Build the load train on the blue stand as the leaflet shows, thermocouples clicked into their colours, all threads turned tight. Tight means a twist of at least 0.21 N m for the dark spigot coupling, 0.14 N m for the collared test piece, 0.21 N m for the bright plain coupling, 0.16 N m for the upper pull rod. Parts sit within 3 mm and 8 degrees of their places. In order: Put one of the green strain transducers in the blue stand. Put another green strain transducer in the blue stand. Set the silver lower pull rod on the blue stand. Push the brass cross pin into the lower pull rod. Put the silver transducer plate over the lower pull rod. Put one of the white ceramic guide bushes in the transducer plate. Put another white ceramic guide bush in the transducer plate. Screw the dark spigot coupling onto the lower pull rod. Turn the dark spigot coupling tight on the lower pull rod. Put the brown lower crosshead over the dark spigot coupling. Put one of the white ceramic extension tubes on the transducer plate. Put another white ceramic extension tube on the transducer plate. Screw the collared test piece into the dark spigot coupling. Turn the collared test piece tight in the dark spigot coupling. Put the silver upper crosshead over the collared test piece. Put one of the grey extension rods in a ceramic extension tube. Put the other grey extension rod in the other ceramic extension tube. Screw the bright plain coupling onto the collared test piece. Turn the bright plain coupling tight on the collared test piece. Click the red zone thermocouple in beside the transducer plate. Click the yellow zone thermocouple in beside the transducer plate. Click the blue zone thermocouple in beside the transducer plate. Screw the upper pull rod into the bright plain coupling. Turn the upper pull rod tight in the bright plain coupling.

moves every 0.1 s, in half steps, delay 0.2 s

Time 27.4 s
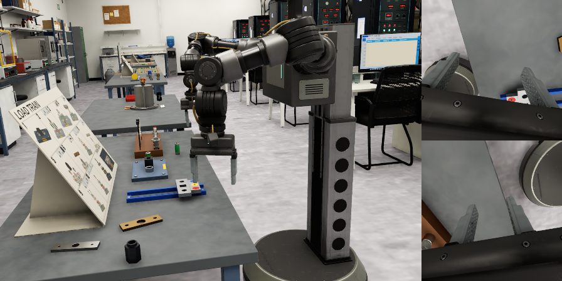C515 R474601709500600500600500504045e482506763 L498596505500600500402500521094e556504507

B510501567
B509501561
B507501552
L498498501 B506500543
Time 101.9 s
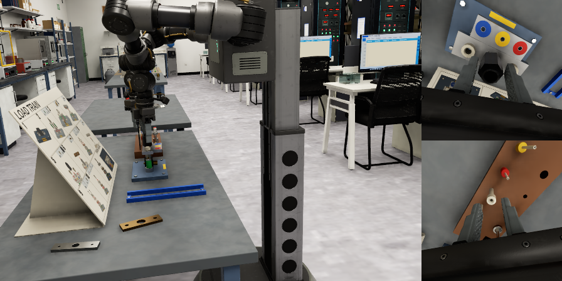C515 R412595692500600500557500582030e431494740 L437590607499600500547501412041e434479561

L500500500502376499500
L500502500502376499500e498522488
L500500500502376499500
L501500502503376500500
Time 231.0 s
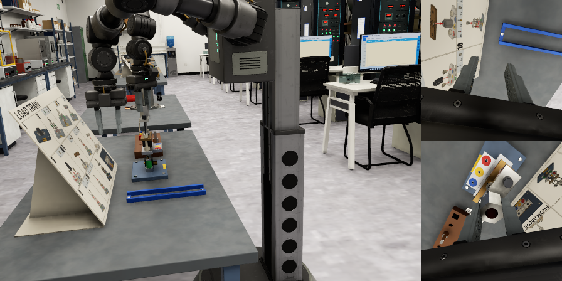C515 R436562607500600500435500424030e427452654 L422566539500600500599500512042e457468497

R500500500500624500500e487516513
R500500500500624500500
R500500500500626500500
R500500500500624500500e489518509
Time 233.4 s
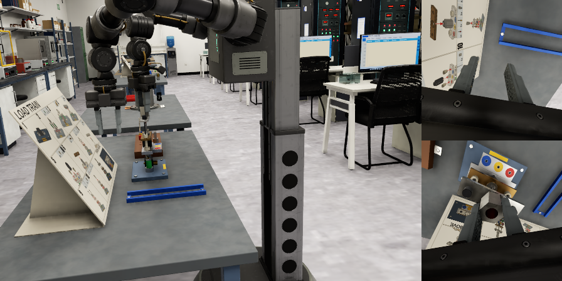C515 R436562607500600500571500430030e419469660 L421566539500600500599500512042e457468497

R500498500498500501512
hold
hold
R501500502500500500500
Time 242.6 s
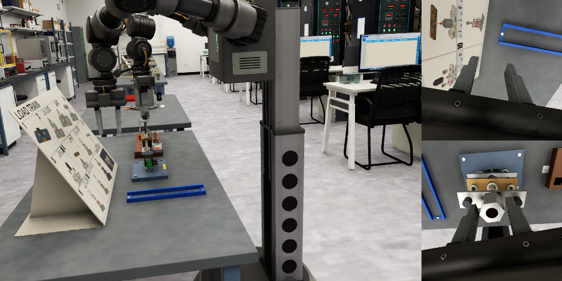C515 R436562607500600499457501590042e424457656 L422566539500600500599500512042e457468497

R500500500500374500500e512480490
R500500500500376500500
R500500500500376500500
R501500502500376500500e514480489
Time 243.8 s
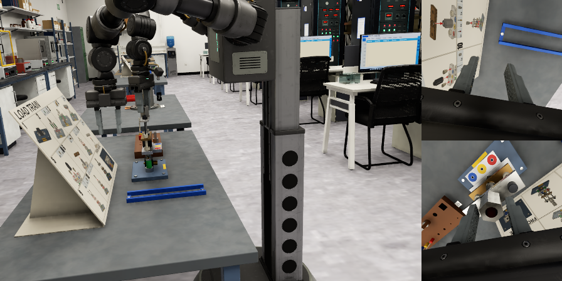C515 R436562607500600500472500404042e428450653 L422566539500600500599500512042e456468497

R500500500500500500460
R500500500500500500463
hold
hold
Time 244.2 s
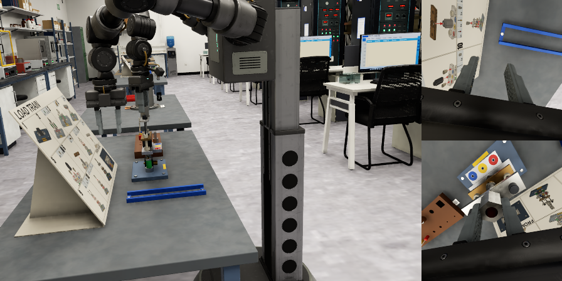C515 R436562607500600500475500403030e428451653 L422566539500600500599500512042e456468497

R500500500500528500500
R501500502500574500500
R501500502500610500500
R500500500500622500500
R500500500500624500500e491516508
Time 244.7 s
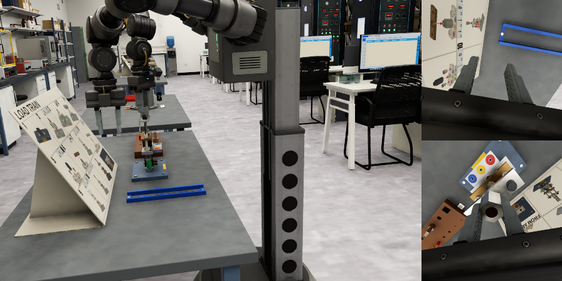C515 R436562607500600500453500412030e427452654 L422566539500600500599500512042e456468497

R500500500500624500500
R502500499500624500500
R502500499500626500500
R500500500499626498500e492516506
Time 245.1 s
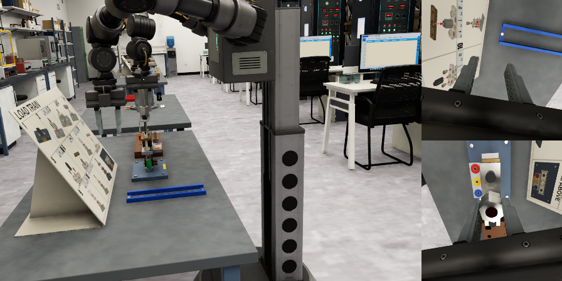C515 R436562607500600500402500480030e425456656 L422566539500600500599500512042e457468497

R500500500499626498500
R500500500499624498500
R500498500500624500500
R500498500500624500500
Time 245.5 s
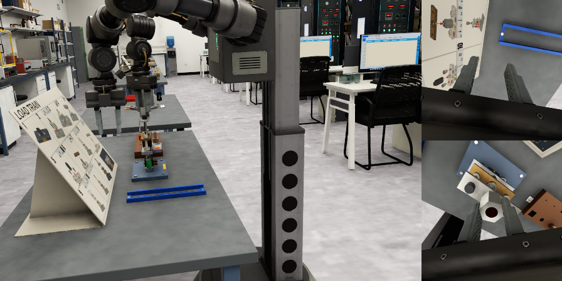C515 R436562607500600500424500565030e423460657 L422566539500600500599500512042e457468497

R500498500500624500500e494516505
R500498500498624501500
R500498500498626501500
R500498500498624501500
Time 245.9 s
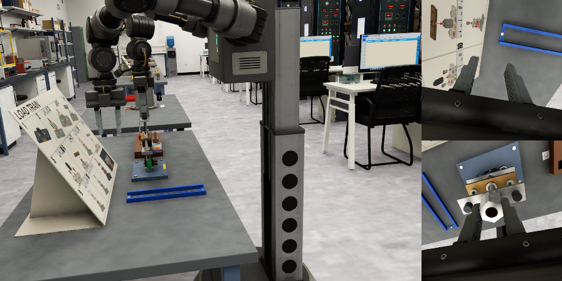C515 R436562607500600500502500600030e421464659 L421566539500600500599500512042e457468497

R500498500500624500500e494516505
R500498500500624500500
R500498500500624500500e500496503
R500498500498616501500e503488500
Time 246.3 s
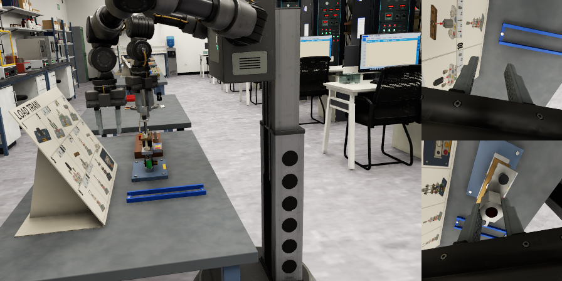C515 R436563607500600500572500570030e419469660 L422566539500600500599500512042e457468497

R500498500498600501500
R500498500500572500500
R500498500500540500500
R500498500498516501500
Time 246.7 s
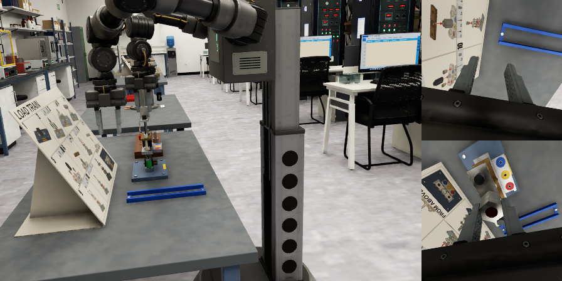C515 R436563607500600500600500492030e419469660 L422566539500600500599500512042e457468497

hold
hold
R500498500500504500500
hold
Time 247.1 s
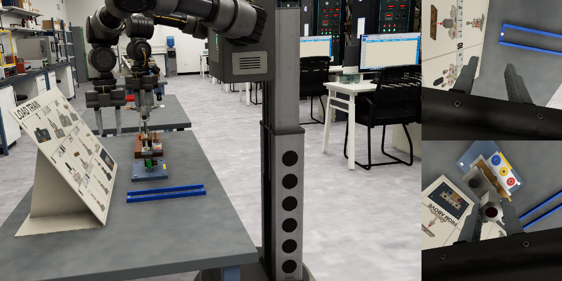C515 R436563607500600500595500468030e419470660 L421566539500600500599500512042e457468497

hold
R501498502500504500512
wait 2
R500498500500502500500
R500496500
R500478500e507476499
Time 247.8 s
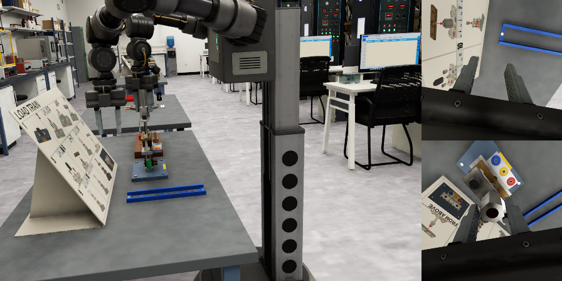C515 R436562607500600500594500467042e419470660 L422566539500600500599500512042e457468497

R498456504
R484448518503490500500
R465454536504480499488
R444460558507470497500e510442548
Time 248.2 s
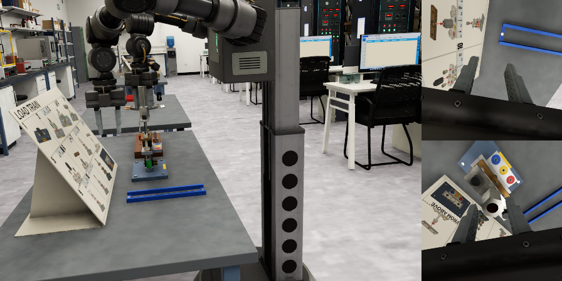C515 R435559607500600500594500467042e420465661 L421566539500600500599500512042e457468497

R434464574510464497500e514438553
R430464585512456498500e513448554
R433468589513452500500
R437472591514450502500
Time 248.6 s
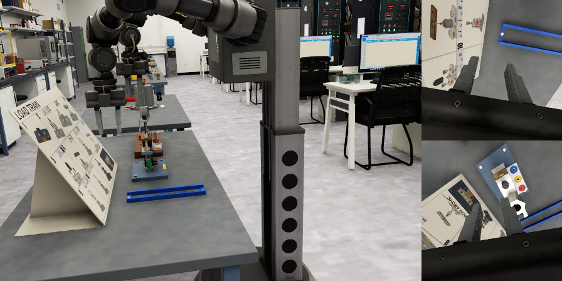C515 R425549618501600505599500486030e422455671 L421566539500600500599500512042e457468497

R439478593514448504500
R440482597514444504500
R442484600515442506500e517472553
R445486603515440509500e519472559
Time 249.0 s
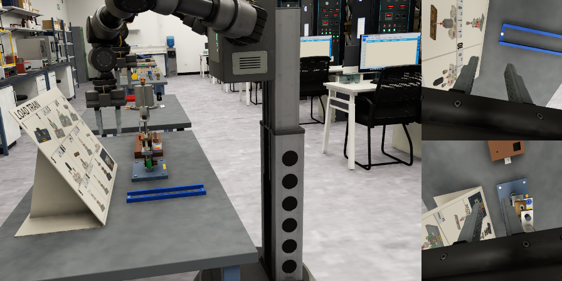C515 R412543636497599513598500521030e424448682 L422566539500600500599500512042e457468497

R449490603515440509500e517480566
R453496604514438512500e514494578
R456502605513438513500e515508596
R460510604511438514500e520518607
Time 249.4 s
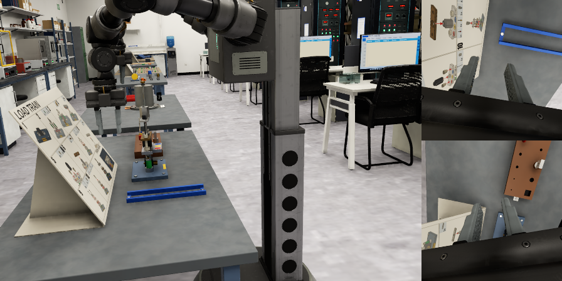C515 R400541658485597519580500560030e427443695 L422566539500600500599500512042e457468497

R463516604508438514500e525528621
R470524603507440515500e533550637
R476534598505442516500e542580651
R481546595504442517500e557614660
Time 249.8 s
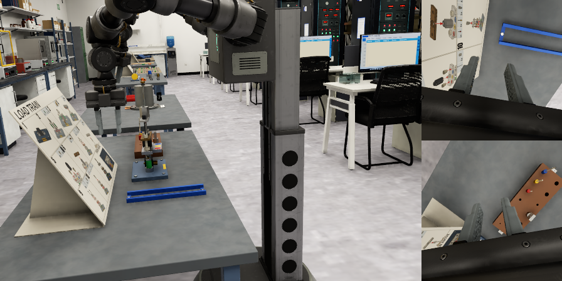C515 R393542677470594517551500586030e431446717 L422566539500600500599500512042e457468497

R483556588503444516500e574628653
R490570580501446514500e588624632
R493578567500450513500
R497586551498454514500
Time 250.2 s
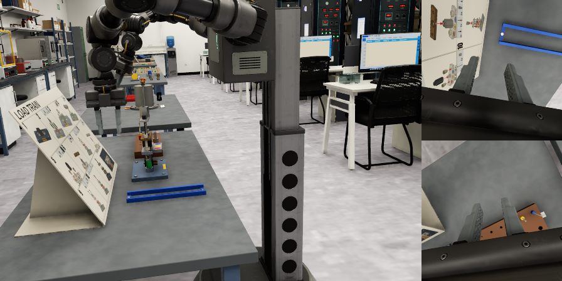C515 R387552699454589502506501600030e443467749 L422566539500600500599500512042e457468497

R499590537497458512500
R500584523496464511500
R500572510496472508500
R500556500497480505500
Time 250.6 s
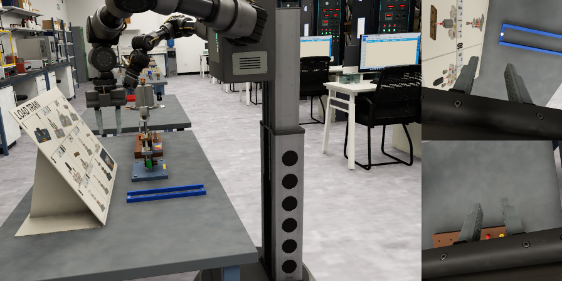C515 R387569711449585486473500596030e459486765 L422566540500600500599500512042e457468497

R499538496498488504500
R501520494497494503500
hold
hold
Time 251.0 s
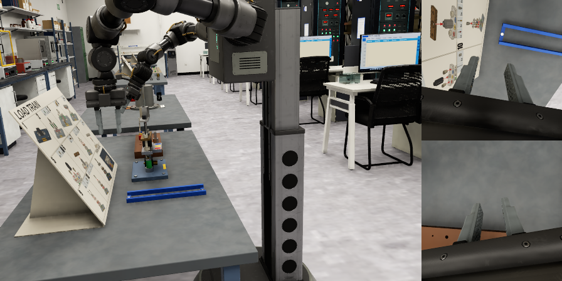C515 R387581712448582477459500591030e461492767 L422566540500600500599500512042e457468497

R500500500
hold
B496500501
B485500505
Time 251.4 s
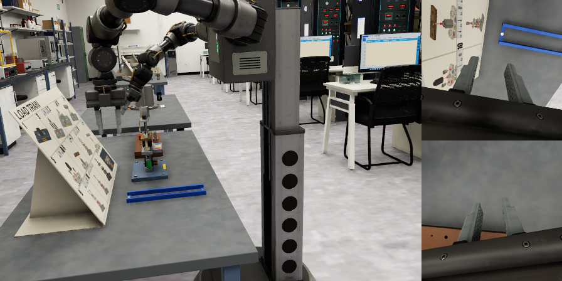C515 R387582712448582476458501591030e462493767 L422566540500600500599500512042e457468497

B470500510
R510494500501498502500 B457500513
B449499515
R508494501 B446499517
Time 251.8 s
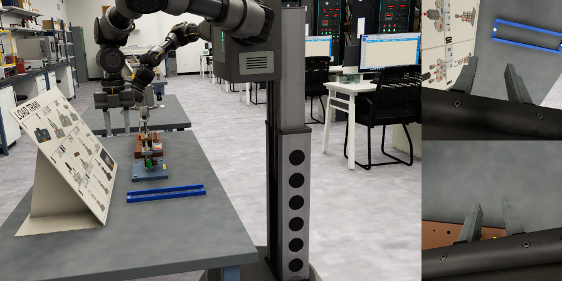C515 R392583710449582474456501590030e465493767 L431567538501600500599499515042e465468497

B448499516
B457500513
B470500510
B485500505
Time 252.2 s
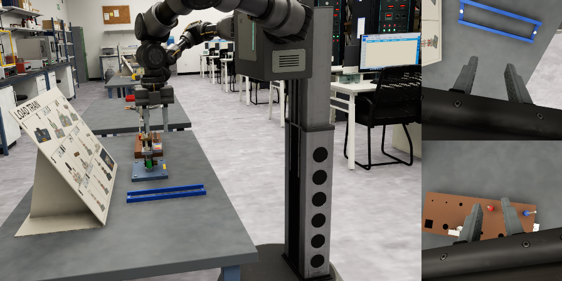C515 R412582707450582472451500587030e480493767 L460566537500600500598500520042e494468497

hold
hold
hold
hold
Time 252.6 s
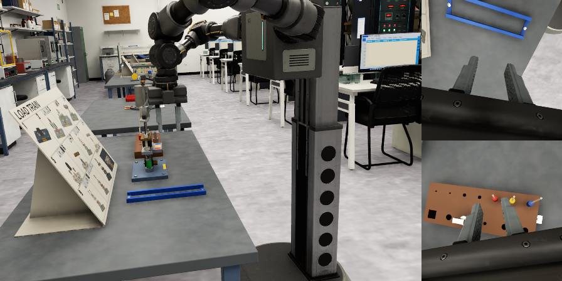C515 R417582706450582471450500587030e486493767 L466565538500600500598500521042e504468498

hold
hold
hold
hold
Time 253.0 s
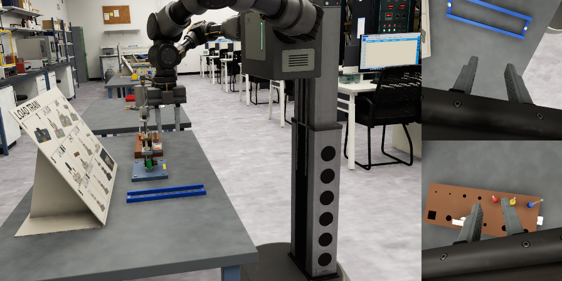C515 R416582706450582471450500587030e486493767 L466566537500600500598500521042e504468498

hold
hold
R503518500
R503542500e496528495
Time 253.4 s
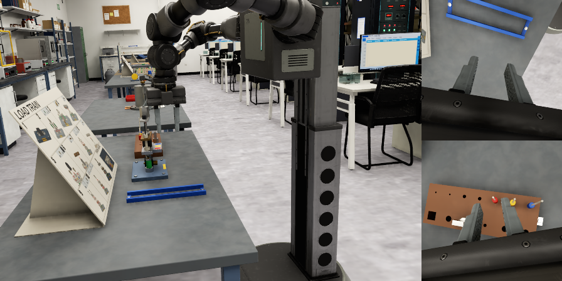C515 R416582706450582471450500587030e486493767 L466566537500600500598500521042e504468498

R505566503e491534492
R509578508
R512572508
R512556506
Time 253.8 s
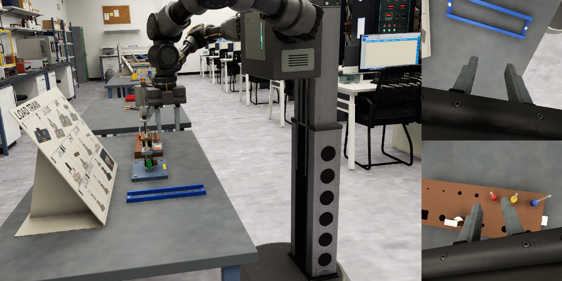C515 R417592706450582471450500587030e484497766 L466566537500600500598500521042e504468498

R500542497
R487532490
R485518491
hold
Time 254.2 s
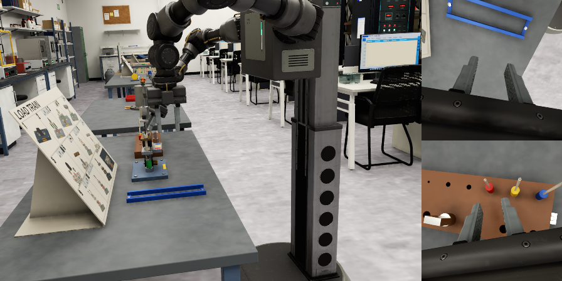C515 R418603707450582471450500587030e482503764 L466566537500600500598500521042e504468498

R500500500
hold
hold
hold
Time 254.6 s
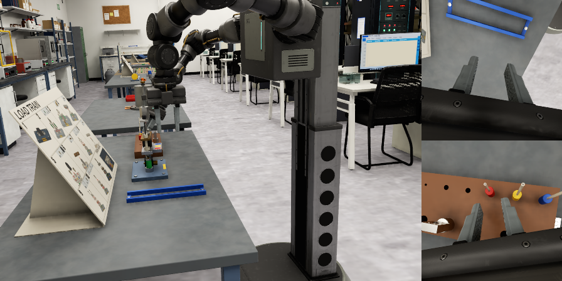C515 R416605706450582471450500587030e480504762 L466566537500600500598500521042e504468498

hold
R499502498
hold
hold
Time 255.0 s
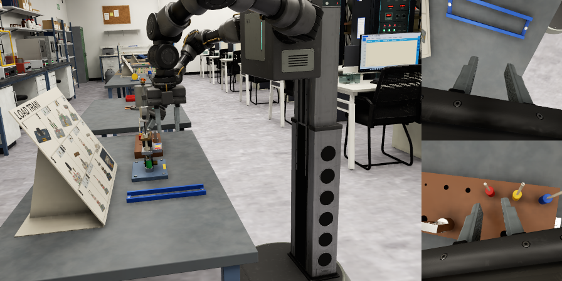C515 R416605706450582471450500587030e480504762 L466566537500600500598500521042e504468498

hold
R484512490
R469522481
R467524481
R473518486
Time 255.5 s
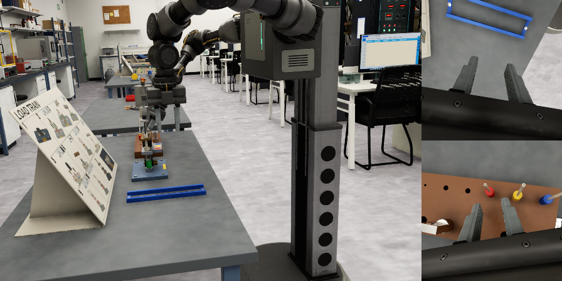C515 R415606705450582471450500587030e479505760 L466566537500600500598500521042e504468498

R484512490
R491506495
R496502498
hold
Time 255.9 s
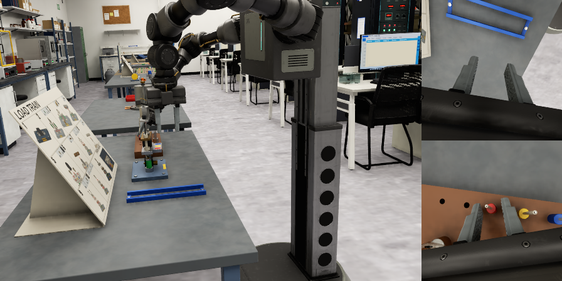C515 R409610702450582471450500587030e473508755 L466566537500600500598500521042e504468498

hold
R500500500500502500470
hold
hold
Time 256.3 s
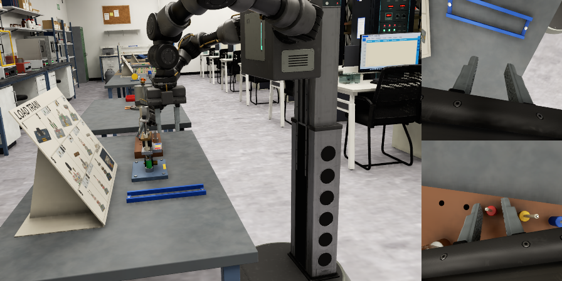C515 R409611702450582471450500587030e473509755 L466566537500600500598500521042e504468498

hold
hold
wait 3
R502482499
R502462496
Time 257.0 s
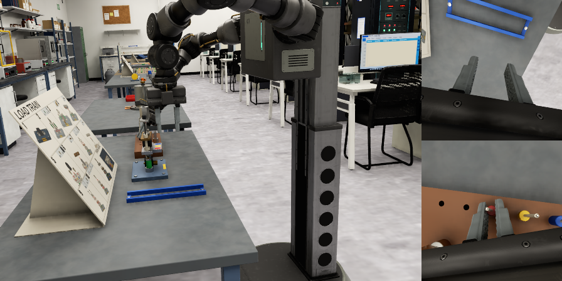C515 R409611702450582472451500587013e473509755 L466566537500600500598500521042e504468498

R511440478
R525430457
R536434433e492464499
R543446417
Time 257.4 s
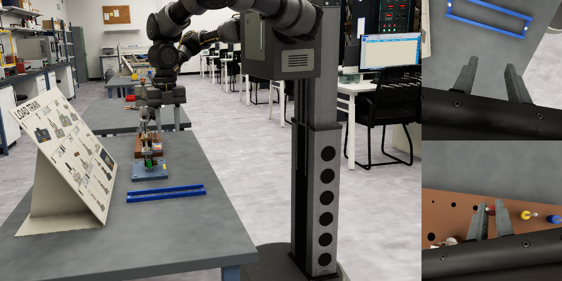C515 R409604700450582471451500587013e474505757 L466566537500600500598500521042e504468498

R549458407
R550466403
R549472402
R549476399e441490427
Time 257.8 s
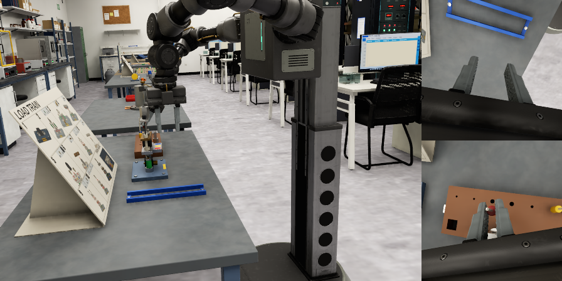C515 R419591682450582472451500587013e471500754 L466566537500600500598500521042e504468498

R549480399
R548482397
R550486396
R547486396e439484360
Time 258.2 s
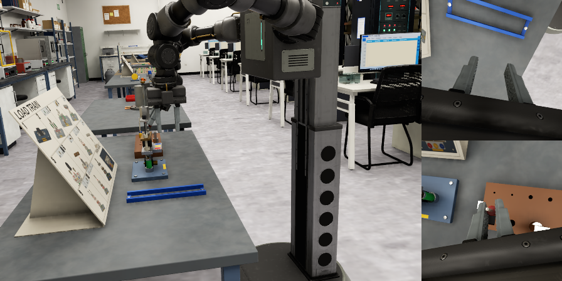C515 R428587663450582471451500587013e460498741 L466566537500600500598500521042e504468498

R545490397e446478343
R544492395
R543496394
R539496392
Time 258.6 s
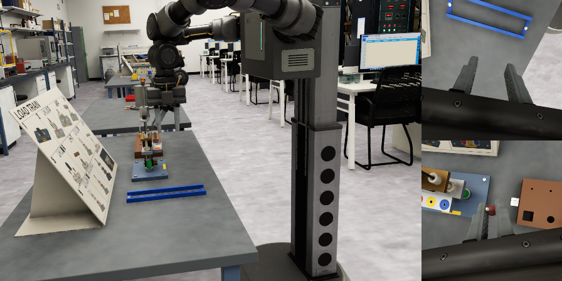C515 R439584639450582471450500587013e448496713 L466566537500600500598500521042e504468498

R534502393
R529506392500500500500e512500365
R519512400
R505518411
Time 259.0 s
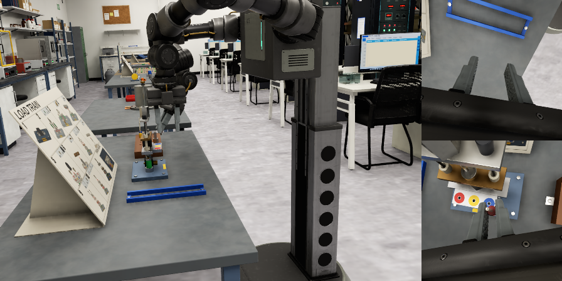C515 R446584617450582472451500587013e445495680 L466566537500600500598500521042e504468498

R487522436
R476522460
R480514485
hold
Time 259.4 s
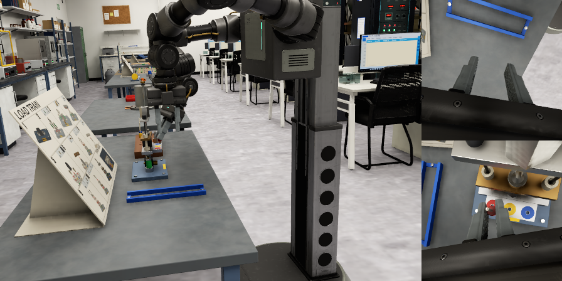C515 R446588600450582472451499587013e448498662 L466566537500600500598500521042e504468498

hold
hold
hold
R500504500
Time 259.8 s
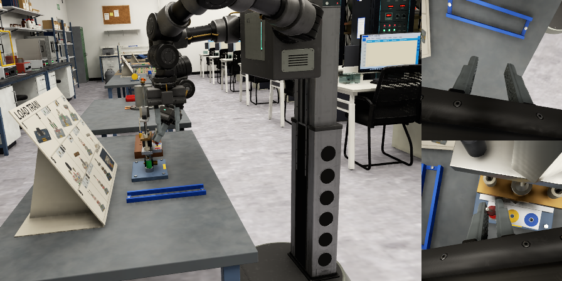C515 R444589599450582471450500587013e448499663 L466566537500600500598500521042e504468498

R502508499
R503512500
R501514502
R500512500
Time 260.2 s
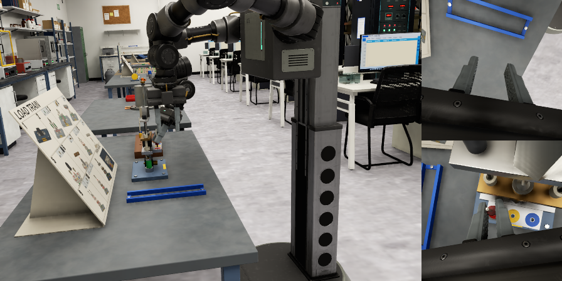C515 R445590599450582471450500587013e449500663 L466566537500600500598500521042e504468498

R500510500
R500510500
R500510500
R500506500
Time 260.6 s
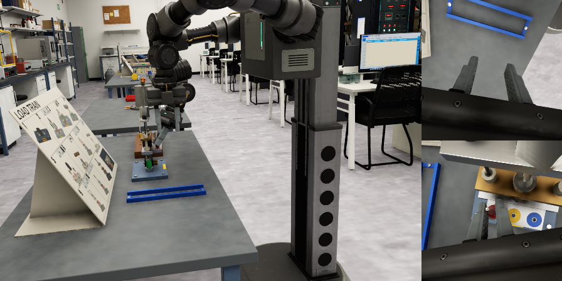C515 R445592599450582471450500587013e449502663 L466566537500600500598500521042e504468498

hold
hold
R500508500
R500512500
R500518500
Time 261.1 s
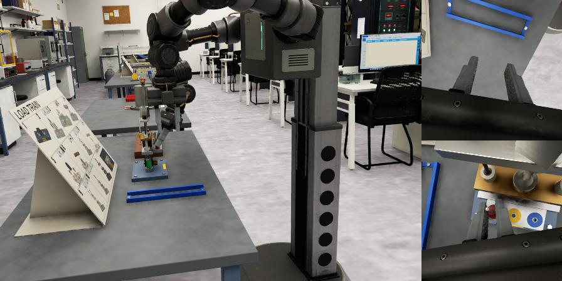C515 R445593599450582471450500587013e449503663 L466566537500600500598500521042e504468498

R500522500
R498522501
hold
hold
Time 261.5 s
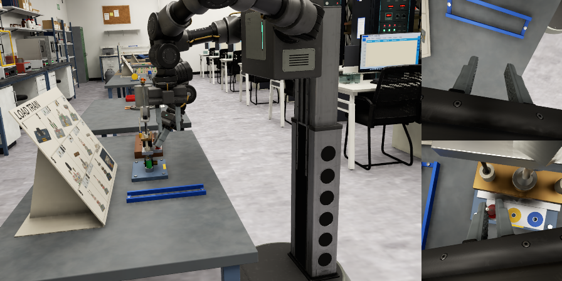C515 R445594599449581471450500587013e449504663 L466566537500600500598500521042e504468498

R497510500
R497502500
R497496500
R497494500
R499494498
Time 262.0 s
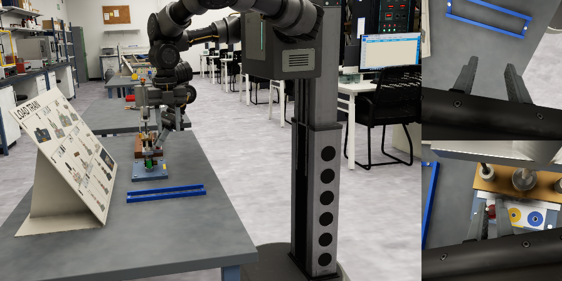C515 R445594599449581471450500587013e449504663 L466566537500600500598500521042e504468498

hold
hold
R502494499
hold
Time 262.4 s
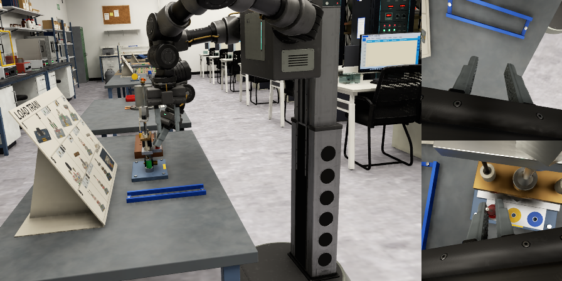C515 R445593599451582472450500587013e449503663 L466566537500600500598500521042e504468498

hold
R502494499498500501510
R502494499498500501508
hold
hold
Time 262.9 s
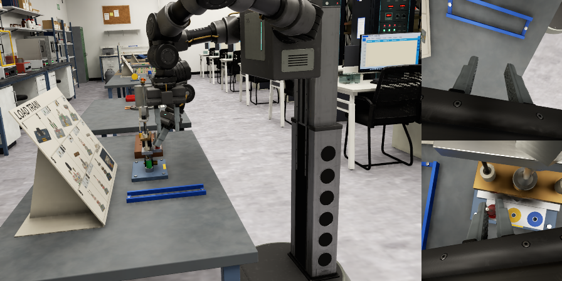C515 R445593599451582472450500587013e449503663 L466566537500600500598500521042e504468498

R509496508
R527486517e500482490
R539474530e503474488
R541466539e499472493
